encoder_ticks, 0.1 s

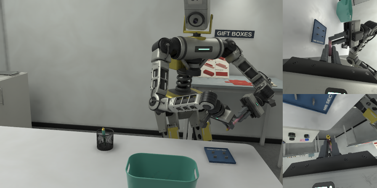R joints 22 16 -16 93 -110 96 111, 423 -69 126, -9 74 -66, -99 -13 -1, 11. L joints 34 36 -54 103 -92 47 -162, 415 -6 151, 10 -86 -50, -36 -50 79, 10. Torso joints 420. Base. Camera 1198 -893 528, -87 42 -25, 43 90 3
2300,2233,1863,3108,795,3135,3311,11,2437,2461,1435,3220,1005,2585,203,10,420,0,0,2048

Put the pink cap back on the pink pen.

2297,2239,1870,3093,811,3132,3290,0,2437,2453,1429,3216,996,2579,207,6,420,0,0,2048
